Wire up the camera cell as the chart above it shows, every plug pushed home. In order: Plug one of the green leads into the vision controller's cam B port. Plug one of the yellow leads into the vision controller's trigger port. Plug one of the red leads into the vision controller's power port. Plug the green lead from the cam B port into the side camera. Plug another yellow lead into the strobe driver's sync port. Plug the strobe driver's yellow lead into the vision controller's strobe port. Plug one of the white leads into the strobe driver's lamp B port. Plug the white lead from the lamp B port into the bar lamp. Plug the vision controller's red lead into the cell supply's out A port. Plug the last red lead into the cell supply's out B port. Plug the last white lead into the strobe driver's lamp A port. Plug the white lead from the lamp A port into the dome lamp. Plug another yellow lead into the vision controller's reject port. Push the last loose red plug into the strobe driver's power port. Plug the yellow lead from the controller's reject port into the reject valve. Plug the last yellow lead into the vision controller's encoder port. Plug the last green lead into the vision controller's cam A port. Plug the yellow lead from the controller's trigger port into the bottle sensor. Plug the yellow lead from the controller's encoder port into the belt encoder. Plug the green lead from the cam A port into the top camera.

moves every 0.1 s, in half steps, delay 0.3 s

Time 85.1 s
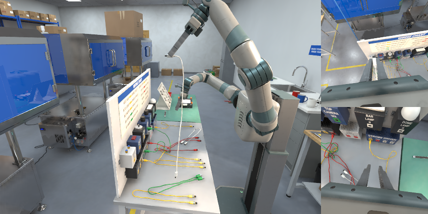C520 R535641619466594504512500599030e613579681 L510512458439579507512500599015e592526419

R524524511514448481500e498504499
R531534515516430475500e499510502
R534538518515418471500e498510501
R536542519513412469500
R538542520511410470500
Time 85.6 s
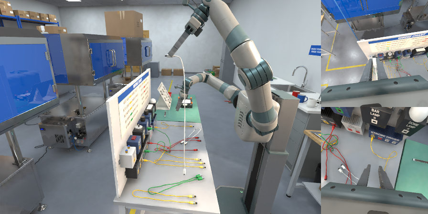C520 R537644620471596504496495600030e613580682 L510512458439579507512500599015e592526419

R540542520507408469500
R542542519503408470500
R542542521500406471500e492520500
R542542521496406470500
R541540523492406471500
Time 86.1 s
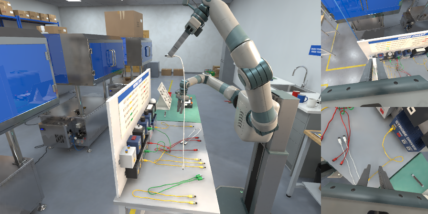C520 R544652624489599501440493580030e612583682 L510512458439579507512500599015e591526419

R542540521488406471500
R541540523483408472500
R541540523481408473500e488528499
R543540525477408472500e485524495
R543540523474408474500
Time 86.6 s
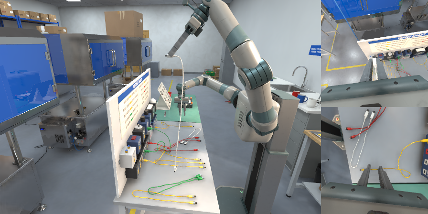C520 R552661628511599498404511527030e611588683 L510512458439579507512500599015e592526419

R541538524470410474500
R541538524466412475500
R540538526462414474500
R540540526459414476500
R540540526455416476500e483534493
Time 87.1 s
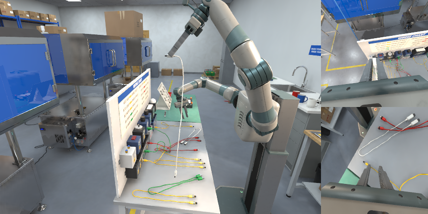C520 R559669633531595496411527463030e609593683 L510512458439579507512500599015e592526419

R540540526453418476500
R536536525452426478500
R533532524454434480500
R526526518463448485500
R519518512474464490500
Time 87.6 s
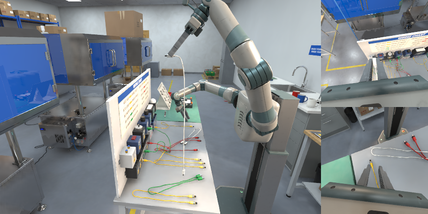C520 R567678639550586493453520414030e607601682 L510512458439579507512500599015e592526419

R513510506485478494500
hold
hold
hold
hold
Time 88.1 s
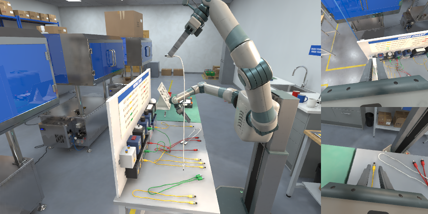C520 R572683642561579492486501401030e605606681 L510512458439579507512500599015e592526419

hold
R507508498499500502490
R513520498
R524540497
R531556494499502502500
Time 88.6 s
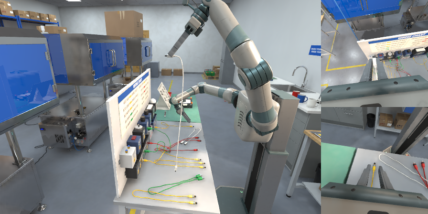C520 R572683643562578493488500401030e605606681 L510512458439579507512500599015e592526419

R526556495e504520501
R518546497
R509528498
hold
hold
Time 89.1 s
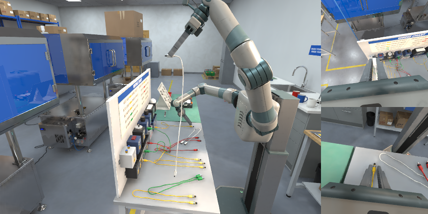C520 R575690642561579492488500401020e607610682 L510512458439579507512500599015e592526419

hold
hold
hold
R502498499502500501480
hold
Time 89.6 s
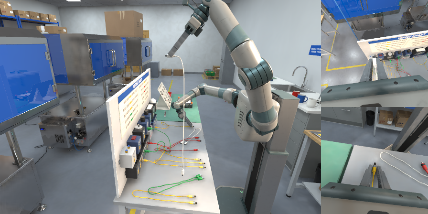C520 R577695642561579492488499401020e607611682 L510512458439579507512500599015e591526419

hold
R501498498500500500500
hold
hold
hold
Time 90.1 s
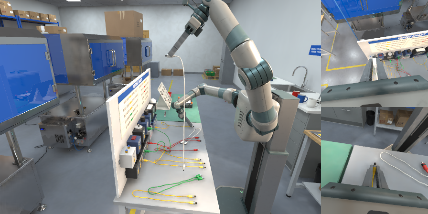C520 R577695642561579492488500401012e607611682 L510512458439579507512500599015e591526419

hold
hold
hold
hold
hold
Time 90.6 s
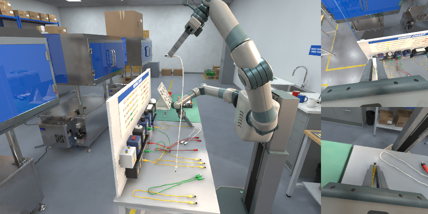C520 R577695642561579492488500401012e607611682 L510512458439579507512500599015e591526419

hold
R502482501
R502462499
R499428489502502501500
R493402473506506502500
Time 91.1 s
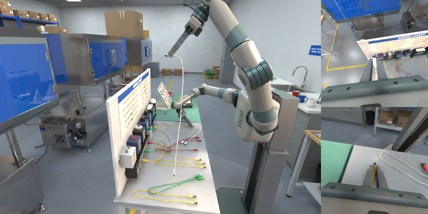C520 R577695642561579492488500401012e607611682 L510512458439579507512500599015e591526419

R478398439511514505500e478454489 Le496500505
R468412405518522509500e455456474
R456432372523532513500e435460460
R449448354527538516500e422460448
R444456342530546519500e412462437
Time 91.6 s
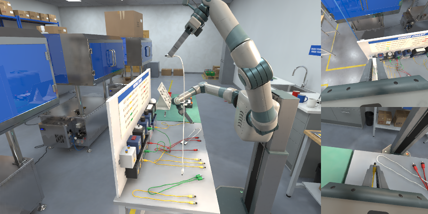C520 R575682638559580493485502401012e608605682 L510512458439579507512500599015e592526419

R444462337532550520500e406458424
R444466336531558522500e409452419
R447468334530562526500e410446409
R445472334531568528500
R445474334530574532500 L504498499
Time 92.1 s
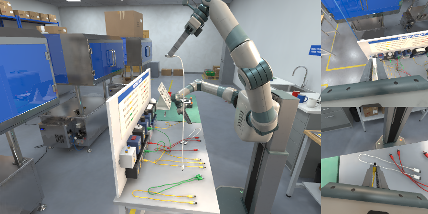C520 R565671611548587495459518411012e593597672 L510512458439579507512500599015e592526419

R445478334528582533500
R444480336525588536500e428434377
R447484341522592538500e436432371
R448488349517594541500e445430367
R453492357513596541500
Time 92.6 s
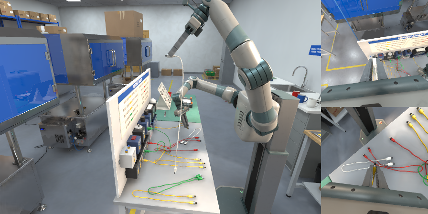C520 R554666578529596498420523445012e575586652 L510512458439579507512500599015e592526419

R454494366508596542500
R456496374502598542500
R453498382496596543500
R449500391491596543500
R444504400487596544500e487470375
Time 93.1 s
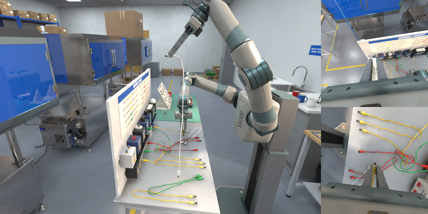C520 R543664548503600501400503507012e564572626 L510513458439579507512500599015e592526419

R434508412481594544500e490482385
R426510426476592545500
R411518449470590545500
R397526474467588547500
R381538509464582544500
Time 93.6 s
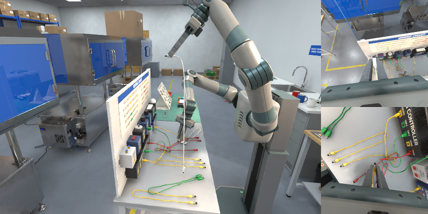C520 R533664526476597504429479567012e560564600 L510513458439579507512500599015e592526419

R368546538465574542500
R360552557466562538500e477576522
R362554564470552533500e479578529
R373550554476536524500e482574520
R390546541485524516500
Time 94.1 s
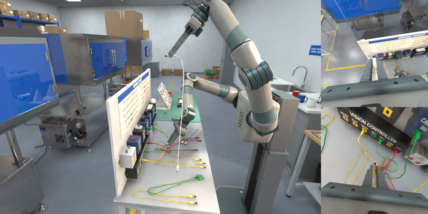C520 R512670521451587506485485598012e557571591 L510513458439579508512500599015e592526420

R414538529
R436528519
R461516513
hold
hold
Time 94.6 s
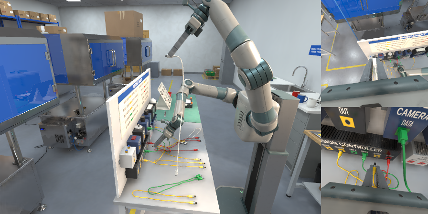C520 R489680529441580507511499599012e554584594 L510513458439579507512500599015e592526419

hold
hold
hold
hold
hold
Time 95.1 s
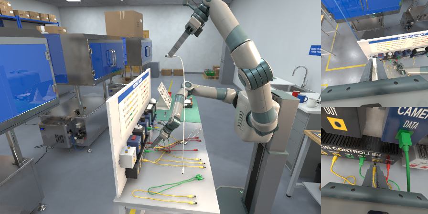C520 R483683531440579508512500599012e553587594 L510513458439579508512500599015e592526419

R501498502
hold
hold
hold
R497498503499500502500
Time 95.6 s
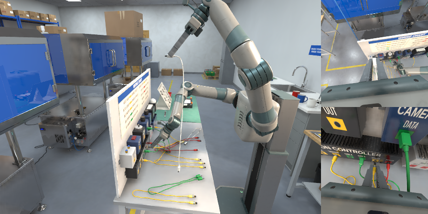C520 R483683531440579508512500599012e553587594 L510513458439579508512500599015e592526419

R491498503
R486498504
R486498504
R486498504
R484498504
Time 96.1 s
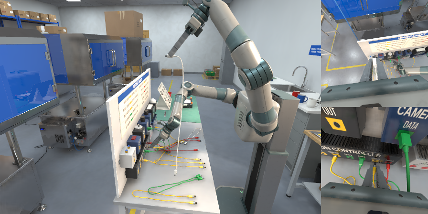C520 R482683531439579508512500599012e553587594 L510513458439579508512500599015e592526419

R482496505
R477496506
R476496505
R476498505
hold
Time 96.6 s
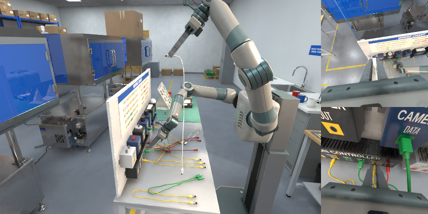C520 R479683532440579507512500599012e553588594 L510512458439579508512500599015e592526419

hold
R493498504
R497498503
R501498502
R504498501
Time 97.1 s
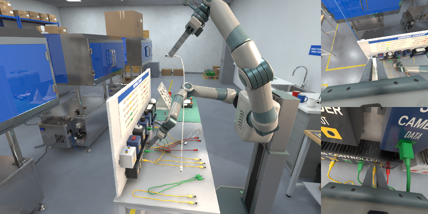C520 R477683532441580507512500599012e553589593 L510512458439579508512500599015e592526420

hold
hold
R504496501
hold
hold
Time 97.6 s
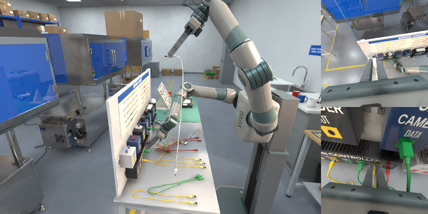C520 R477683532440579508512500599012e553589594 L510513458439579507512500599015e592526420

hold
hold
hold
hold
hold
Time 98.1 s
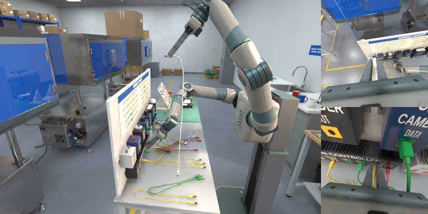C520 R477683532439579508512500599012e553589594 L510513458439579508512500599015e592526419

hold
hold
hold
hold
hold
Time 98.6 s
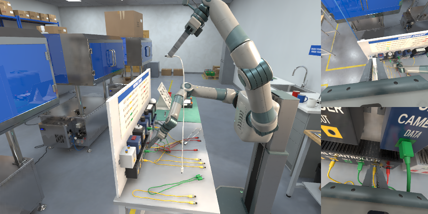C520 R477683532439579508512500599012e553589594 L510513458439579508512500599015e592526419

hold
hold
hold
hold
hold
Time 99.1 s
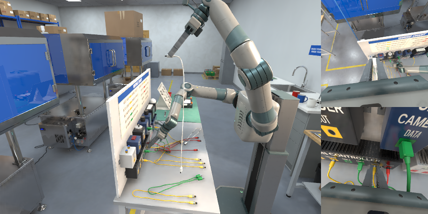C520 R477683532439579508512500599012e553589594 L510513458439579508512500599015e592526419

hold
hold
hold
hold
hold
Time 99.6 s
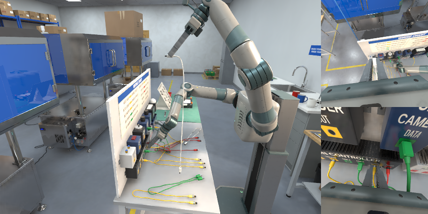C520 R477683532439579508512500599012e553589594 L510513458439579508512500599015e592526419

hold
R504498501500500500518
hold
hold
hold
R501498502
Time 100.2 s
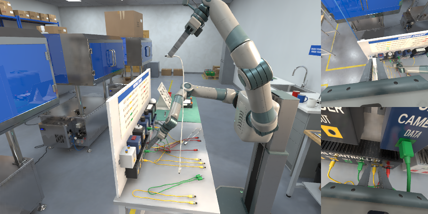C520 R477683532439579508512500599030e553589594 L510513458439579508512500599015e592526419

hold
R503496503
R508488502e501490496
R516476501
R534454489
